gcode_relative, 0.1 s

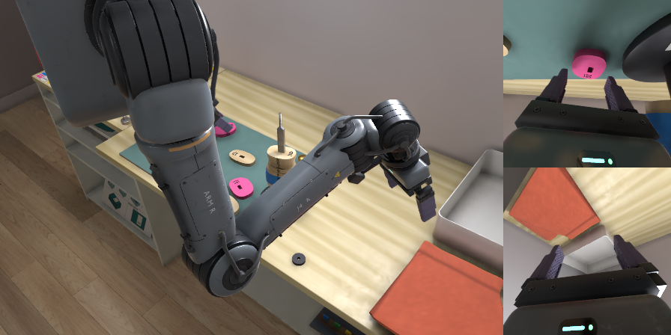R 469 -215 287, 34 0 -94, 0 100 0, 94. L 304 533 49, 57 4 -82, -7 100 0, 70. Base. Camera -22 -716 948, 24 72 -65, 93 -37 -7

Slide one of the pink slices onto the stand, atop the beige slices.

T2 G91 G1 X-0.8 Y-0.1 Z-5.2
